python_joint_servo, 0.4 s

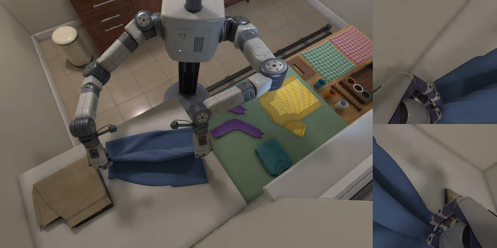R joints 63 46 -45 69 65 -71 -3, 693 -373 75, -5 -1 -100, 97 25 -5, 0, tips 18 43 122, 23 59 126, 4 58 125, -12 52 122, -28 53 109. L joints 103 18 -105 85 69 -76 86, 642 43 120, -4 -1 -100, -97 -25 4, 0, tips 18 -46 122, 23 -60 126, 4 -54 124, -12 -51 121, -28 -53 109. Torso joints 596. Base. Camera 831 -24 914, -37 2 -93, -3 100 3
right.servo_j([1.107, 0.803, -0.790, 1.207, 1.129, -1.240, -0.044])
right.gripper.move(0.000)
right.move_thumb(0.018, 0.043, 0.122)
right.move_index(0.023, 0.059, 0.126)
right.move_middle(0.004, 0.058, 0.125)
right.move_ring(-0.012, 0.052, 0.122)
right.move_little(-0.028, 0.053, 0.109)
left.servo_j([1.801, 0.312, -1.827, 1.485, 1.197, -1.335, 1.507])
left.gripper.move(0.000)
left.move_thumb(0.018, -0.046, 0.122)
left.move_index(0.023, -0.060, 0.126)
left.move_middle(0.004, -0.054, 0.124)
left.move_ring(-0.012, -0.051, 0.121)
left.move_little(-0.028, -0.053, 0.109)
torso.move(0.596)
base.move(0.000, 0.000, 0.000)

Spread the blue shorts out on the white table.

right.servo_j([1.122, 0.778, -0.796, 1.169, 1.121, -1.238, -0.057])
right.move_thumb(0.019, 0.067, 0.110)
right.move_index(0.020, 0.041, 0.118)
right.move_middle(0.004, 0.051, 0.122)
left.servo_j([1.787, 0.309, -1.822, 1.449, 1.197, -1.317, 1.482])
left.move_thumb(0.018, -0.069, 0.110)
left.move_index(0.020, -0.040, 0.118)
left.move_middle(0.005, -0.048, 0.121)
